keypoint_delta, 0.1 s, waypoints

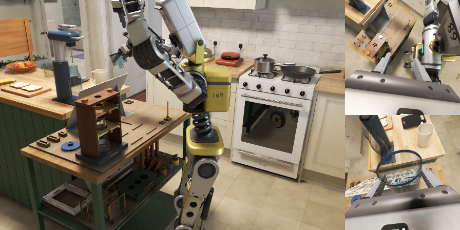R -317 430 1900, -62 71 35, 49 0 87, 90. L -150 148 1259, 7 82 57, 99 0 -13, 60. Base. Camera 804, 0 38 92, 100 -1 0

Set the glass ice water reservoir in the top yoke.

R507501390497485467444485468 L501500499499500500499500500 B500500500
